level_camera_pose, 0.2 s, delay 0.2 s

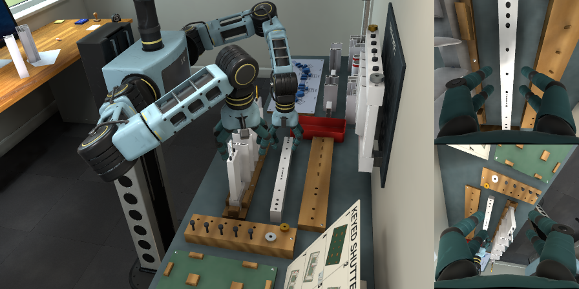R 6 515 748, -1 99 17, -100 0 -7, 69, tips 19 -43 131, 19 43 131, -19 43 131, -19 -43 131. L 153 747 1086, -1 100 0, 97 1 -24, 45, tips 19 31 131, 19 -31 131, -19 -31 131, -19 31 131. Base. Camera 834, -6 56 83, 99 10 0
R502629437499599517400500493069t500500500i500500500m500500500r500500500 L538687521499600500597501476045t500500500i500500500m500500500r500500500 B500500500

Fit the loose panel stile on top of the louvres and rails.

R502629437499599517400500493070t500499499 L538700521500600500597500476046r500501500
